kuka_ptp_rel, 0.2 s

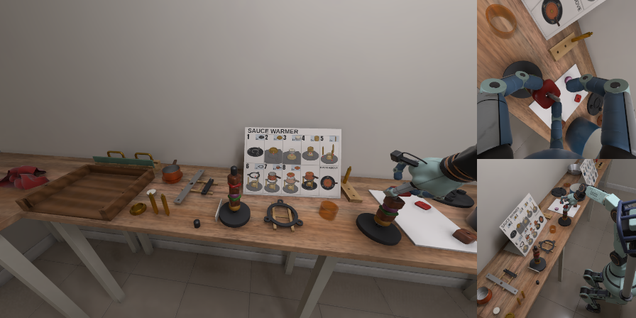R joints 43 -3 95 39 49 9, 485 -272 178, 62 -9 -78, 28 -90 32, 40, tips 0 -31 133, 21 12 131, -24 14 133. Torso joints 67. Base. Camera 100 210 478, 88 0 -47, 0 -100 0

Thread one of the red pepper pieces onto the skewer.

PTP_REL {A1 -0.38, A2 0.27, A3 1.78, A4 0.92, A5 -1.82, A6 -1.34}
GRIP(36.4)
